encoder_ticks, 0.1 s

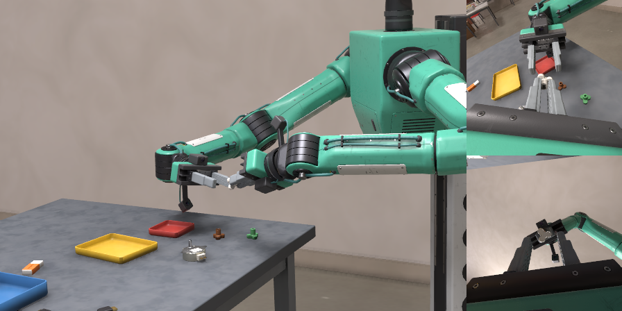R joints 63 -14 -66 41 -43 73 -101, 558 314 991, -54 84 -7, -82 -54 -18, 42. L joints -24 76 16 117 127 -35 -88, 523 368 1005, 58 -72 -38, -80 -40 -46, 11. Torso joints 634. Camera 657 1970 1381, -8 -98 -19, -100 9 -5
2768,1889,1302,2515,1555,2877,901,42,1775,2914,2229,3380,3488,1654,1049,11,634

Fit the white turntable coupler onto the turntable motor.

2769,1884,1301,2513,1555,2877,902,42,1775,2914,2230,3380,3487,1654,1049,0,634
